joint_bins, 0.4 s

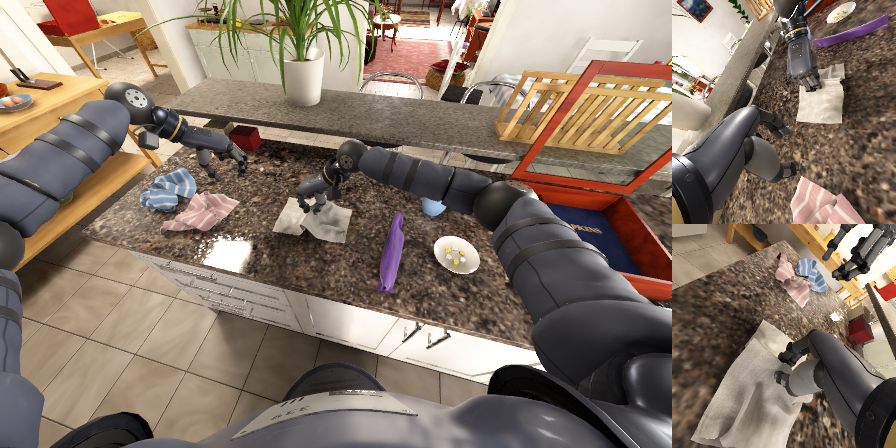R joints 72 23 -80 81 84 -54 -18, 575 16 48, 0 1 -100, 33 94 0, 0, tips 16 41 123, 24 56 125, 6 55 124, -10 43 56, -22 42 51. L joints 81 44 -71 70 108 -73 -50, 627 230 160, 1 -2 -100, -32 95 -2, 44, tips 15 -17 124, 23 -76 125, 6 -77 125, -10 -40 66, -22 -39 59. Torso joints 752. Base. Head -6 52. Camera 125 -7 547, 62 -6 -78, -10 -100 0

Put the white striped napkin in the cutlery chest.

131 129 130 131 129 124 131 0 128 128 128 128 128 128 128 127 128 128 128 128 128 128 128 128 128 128 128 128 128 128 118 128 128 128 128 128 128 128 128 128 128 128 128 128 128 128 128 128 128 128 128 128
